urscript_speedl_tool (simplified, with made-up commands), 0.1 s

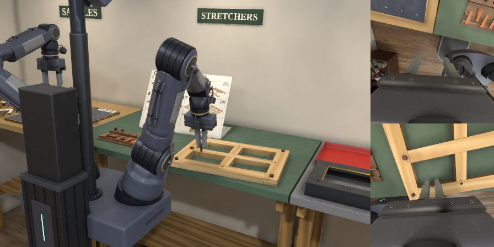R 71 477 1285, 8 99 15, 88 0 -48, 13. L -546 320 1503, 0 100 0, 92 0 -39, 59. Base. Camera 560, 1 30 95, 100 -2 0

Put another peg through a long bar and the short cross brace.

right: speedl(in_tool([-0.065, 0.245, 0.007, 0.00, 0.00, 0.00]), a=5)
right: rq_move(255)
left: speedl(in_tool([-0.003, 0.002, -0.001, 0.00, 0.00, 0.00]), a=5)
left: rq_move(119)
set_base([0.000, 0.000, 0.00])
